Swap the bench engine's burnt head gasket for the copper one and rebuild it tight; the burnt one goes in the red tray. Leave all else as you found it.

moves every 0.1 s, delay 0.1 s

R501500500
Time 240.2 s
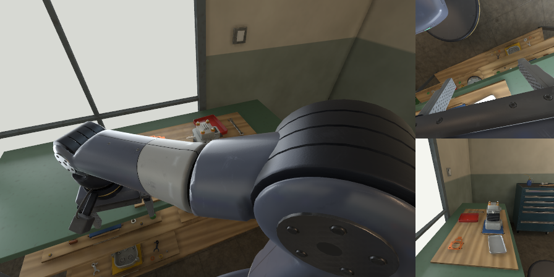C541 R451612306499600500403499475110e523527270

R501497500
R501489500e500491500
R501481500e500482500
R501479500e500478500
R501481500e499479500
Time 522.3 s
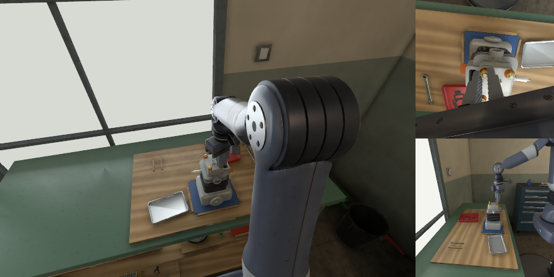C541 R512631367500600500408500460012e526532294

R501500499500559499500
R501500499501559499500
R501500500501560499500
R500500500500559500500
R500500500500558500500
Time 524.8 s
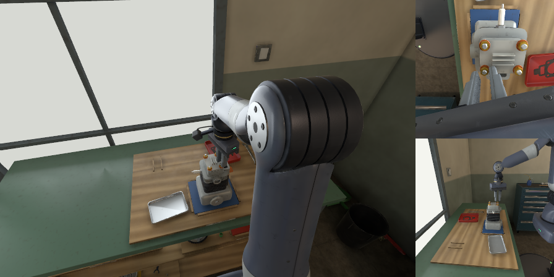C541 R512629367500600500438500578018e526531293

R500500499499442501500
R501500499500441500500
R501500500500440500500
R501502499500440500500
R500505500500442501500
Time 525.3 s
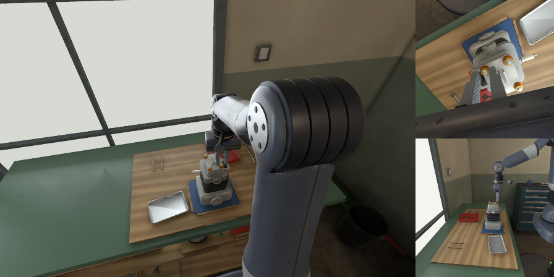C541 R512629367500600500402500478018e526531293

R500505500500440501500
R501504500500440500500
R501502499500442500500
R500501499500443500500
R500500499500457500500
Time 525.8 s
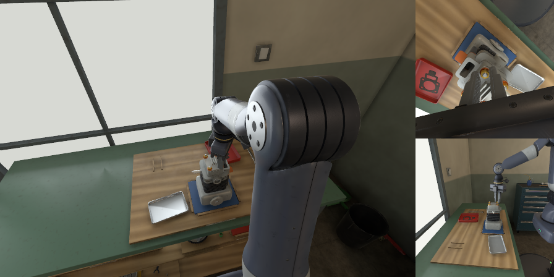C541 R512632367500600500488500401018e526532294

R501499500500479500482
R501499500500512500500
R501499500500543500500
R500500500500557500500
R500500500500559500500
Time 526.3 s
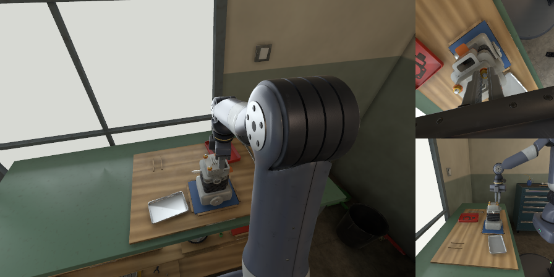C541 R512632367500600500475500403012e526532295

R500500500500559499500
R500500500500560499500
R500500500501559499500
R501500500501560500500
R501499500501560500500
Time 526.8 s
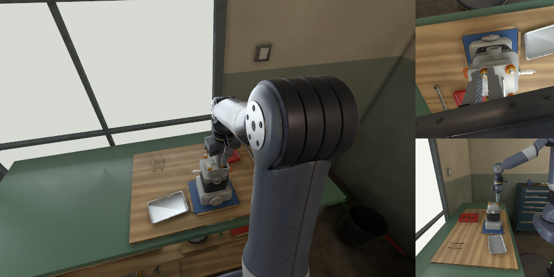C541 R512632367500600500402500481012e526532295

R501499500500558499500
R500499500500559499500
R501499500500560499500
R501499500501559499500
R501499500501559499500
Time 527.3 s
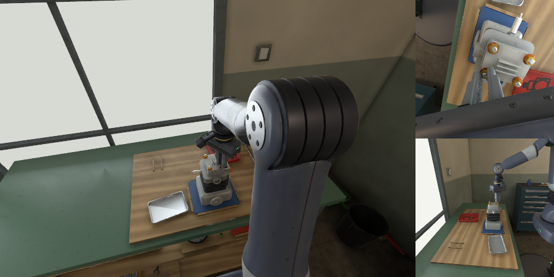C541 R512632367500600500432500573012e526532295

R501499500500559499500
R501499500500559500500
R501500499501559500500
R501500499501557499500
R501499499500542499500
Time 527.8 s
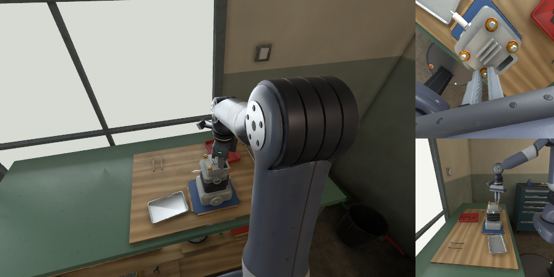C541 R512632367500600500537500593012e526532294

R501499499500523500510
R501499499500487500506
R501498499500456500500
R500496500500444500500
R500494500500441500500
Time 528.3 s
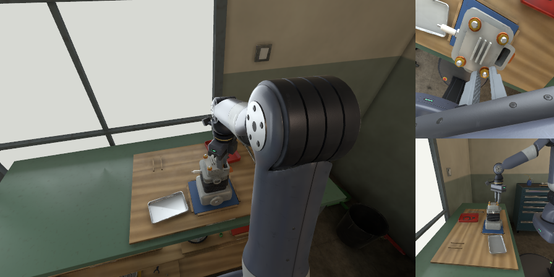C541 R512631367500600500533500594018e526532294

R500495500499442500500
R501497499499442500500
R501498499500440501500
R501499499500441501500
R500500500500442500500
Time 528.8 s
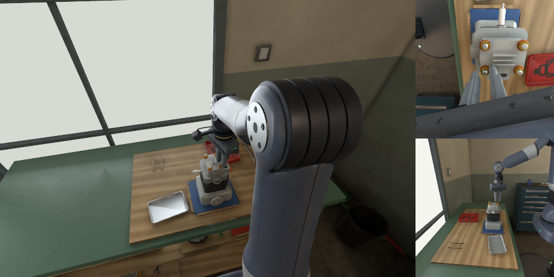C541 R512629367500600500438500578018e526531293

R500500500500441500500
R500500499499442501500
R501500499499441501500
R501502500500441500500
R501504500500440500500
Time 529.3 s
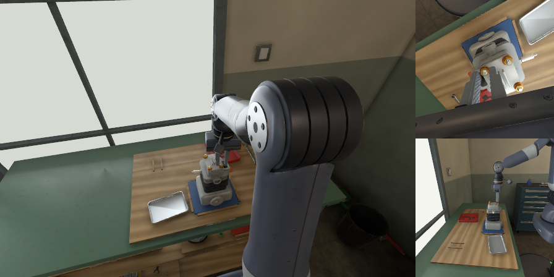C541 R512630367500600500406500467018e526531294

R500505499500442500500
R500504499500441501500
R500502499500441501500
R501501500500444500500
R501500500500458500500
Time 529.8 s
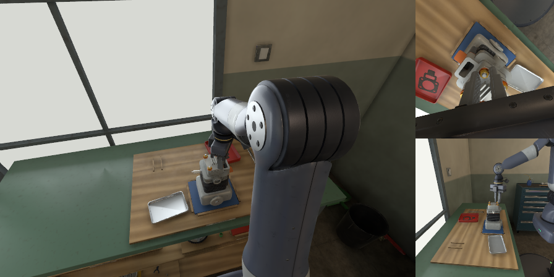C541 R512632367500600500478500403018e526532294

R501499500500473500500
R501499500500488500500
hold
hold
R500499499500525500482
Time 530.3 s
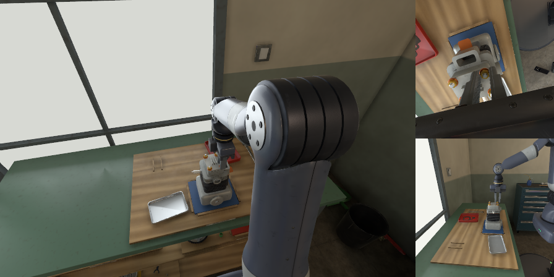C541 R512632367500600500522500403018e526532295

R500499499500550500500
R500500499500558500500
R500500500500559500500
R501500500500560499500
R501500500500560499500
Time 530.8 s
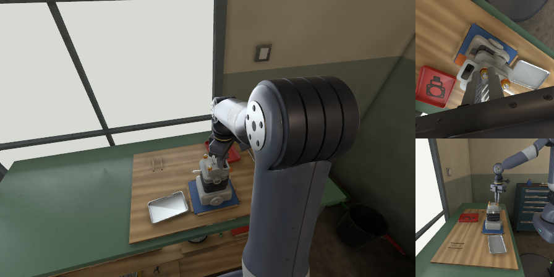C541 R512632367500600500445500417013e526532295

R501500500501558499500
R501500500501560500500
R500500499500559500500
R500500499500558499500
R501500501500559499500
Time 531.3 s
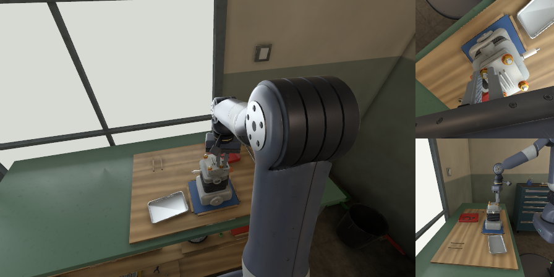C541 R512632367500600500401500514013e526532295

R501500500500559499500
R501500500501560499500
R501500500501560499500
R501500500500559500500
R501500500500559500500
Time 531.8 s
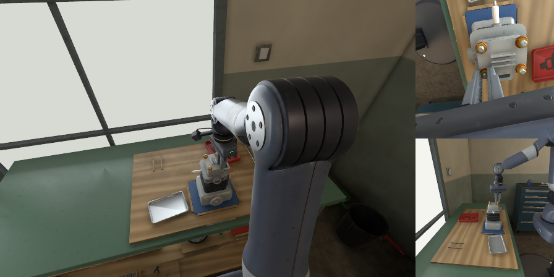C541 R512632367500600500481500598012e526532295

R502500500500559499500
R502500499500557499500
R501500499500542499500
R501500499500523499510
R501499499500488500506
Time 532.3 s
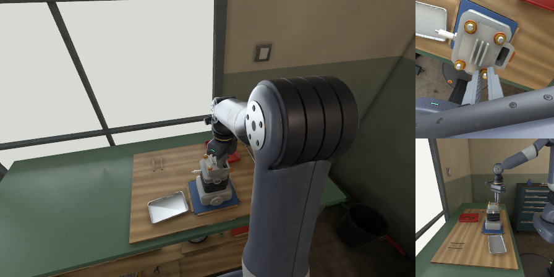C541 R512632367500600500568500574012e526532295

R501498499500457500500
R501496499500443500500
R500494500500440500500
R500494500500440501500
R501496499500442501500
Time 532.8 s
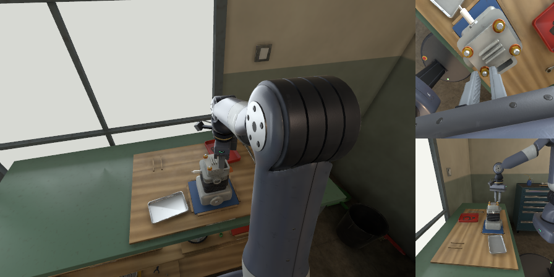C541 R512631367500600500500500600018e526532294

R501498499500441500500
R500500500500441500500
R500500500499442501500
R501500500499440501500
R501500499500441500500
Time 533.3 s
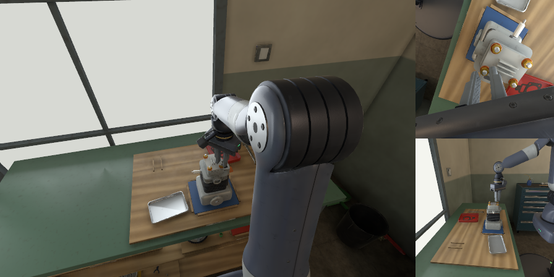C541 R512630367500600500410500544018e526531294

R501500499500440500500
R500502499500442501500
R500505500500441501500
R501505500500441500500
R501504500500442500500
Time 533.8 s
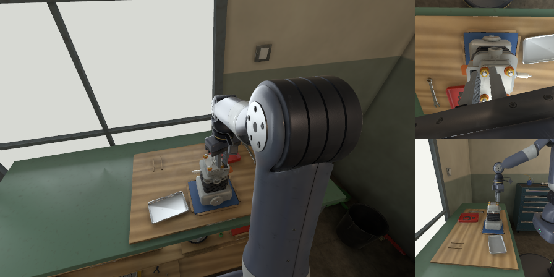C541 R512631367500600500422500438018e526532294

R500502499500440500500
R500500499500443501500
R501499500500457501500
R501499500500477500482
R500500499500512500500
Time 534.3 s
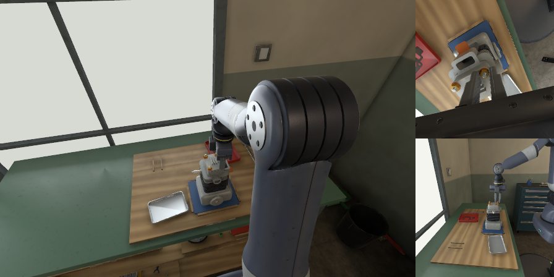C541 R512632367500600500515500401018e526532295

R500500499500542500500
R501500499500555499500
R501500500500557499500
R501500499500557500500
R501500499500558500500
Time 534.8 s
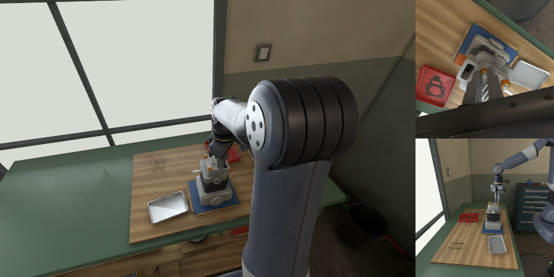C541 R512632367500600500446500416012e526532295

R501500499500557499500
R501500499500558499500
R501500499500557500500
R501500499500557500500
R500500499500558499500
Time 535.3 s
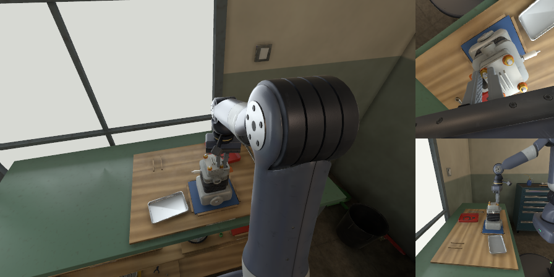C541 R512632367500600500400500509012e526532295

R500500499500558499500
R500500499500557499500
R500500499500559500500
R500500499500557500500
R500500499500558499500
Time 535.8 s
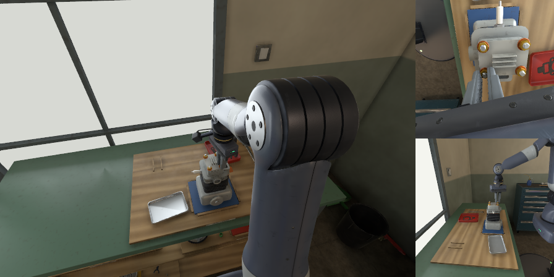C541 R512632367500600500462500593012e526532295

R500500499500557499500
R500500500500555500500
R500500500500541500500
R500500500500526500500
R500500500500513500500
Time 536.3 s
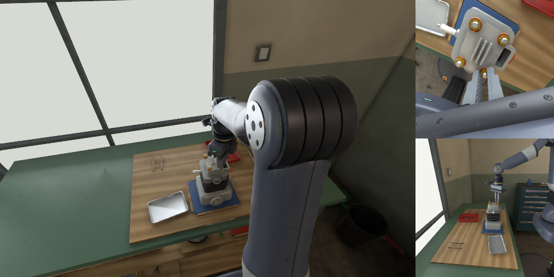C541 R512632367500600500560500580012e526532295

hold
hold
R500500500500501500510
R500500500500501500506
hold
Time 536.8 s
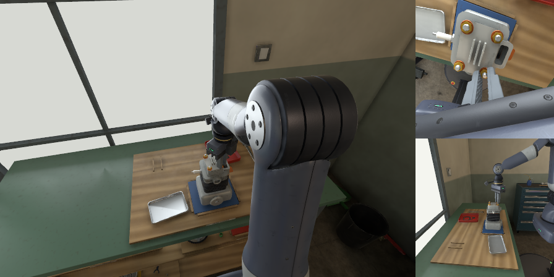C541 R512632367500600499566500575017e526532295

R501499499
R501498499
R501493499
R502487501
R507484508501503500500
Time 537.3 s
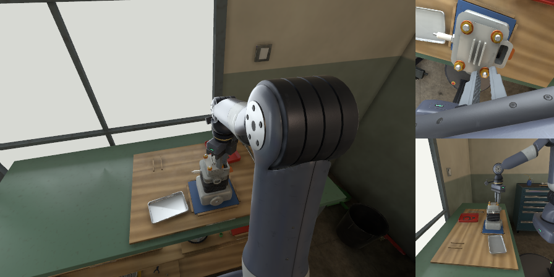C541 R512630367500600499566500575018e526531294

R514486517500506500520
R525493531500509500500
R533503541500510500500
R537514546500511500500
R536523546500512500500
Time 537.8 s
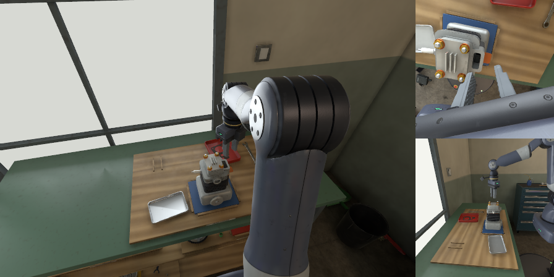C541 R524627383500600500576500565038e529537308

R533532542500512500500
R532540540501512499500
R530544538501512499500
R529544537501512500500
R529544537501512500500
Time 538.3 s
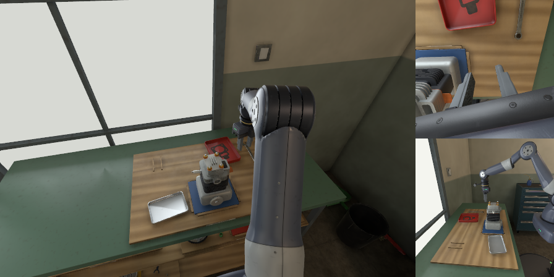C541 R542647405500600499589501546038e537555331

R529543536501511499500
R527542535501510499500
R524536530501509500500
R518528523501508500500
R512518515501505500500
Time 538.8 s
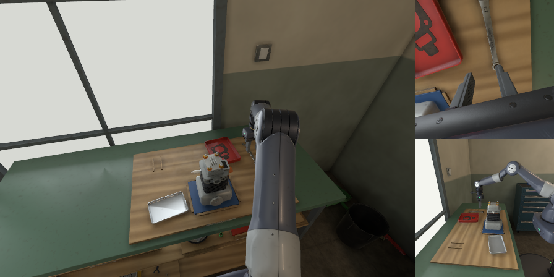C541 R555667422500600499596500529038e543576346

R505508507
hold
hold
hold
hold
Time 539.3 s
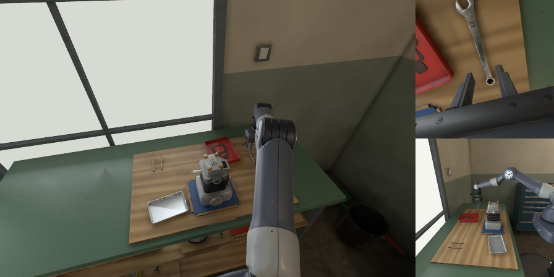C541 R558673427500600500597500525038e545584349

hold
R499499499500501500500
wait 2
R500498499
hold
R500499499
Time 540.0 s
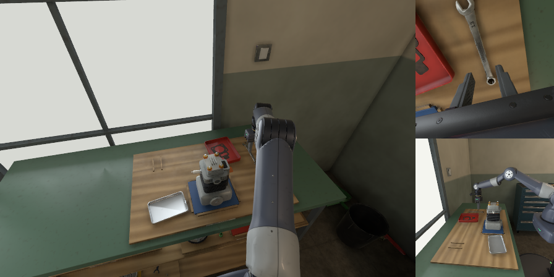C541 R558672427500600500597500524038e545583349

R501505499500500500483
R501515498
R502520497
R501519498
R501515499
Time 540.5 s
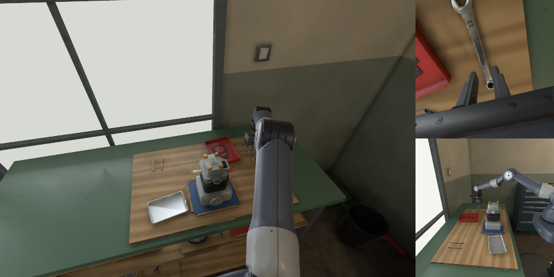C541 R558679426500600500597500524021e545587350

R500514498
R500509499
R500504499
R500500499500500500479
R500499499
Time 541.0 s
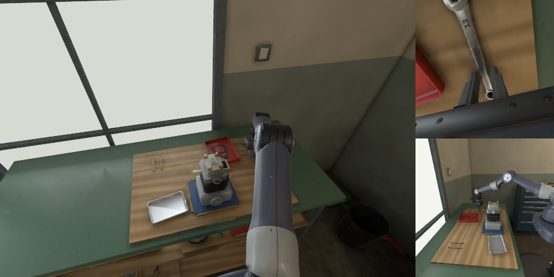C541 R559684426500600500597500524021e546589351

hold
hold
R500496499
R500489499
R500478499501488500500
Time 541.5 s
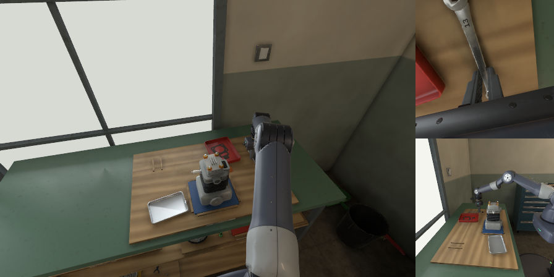C541 R559683426500600499597500524012e546588350

R500466499501468500500
R499458498500452500500
R497454496500445500500
R495455491500442501500
R493457486500441501500
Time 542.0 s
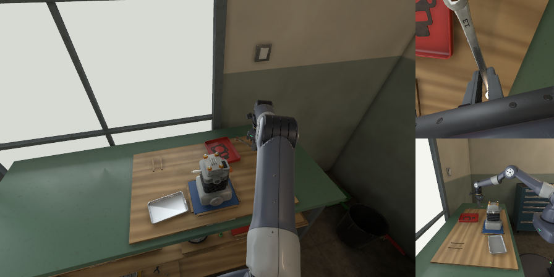C541 R558666426500600500564500577012e545579347

R490461481500442500500
R486464476499443500500
R483465471499440500500
R483468469500442501500
R482469467500442501500
